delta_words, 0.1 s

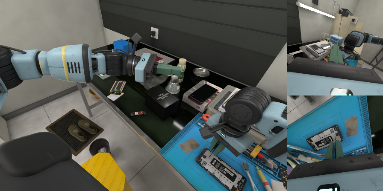R 237 431 220, -1 100 0, -50 -1 87, 7. L 104 219 367, 97 0 -23, -23 -1 -97, 0. Base. Camera 507, 0 66 75, 100 0 0

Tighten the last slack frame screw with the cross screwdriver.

R right 1 near 1 ccw 27 close 3 L right 0 open 1 B500500500
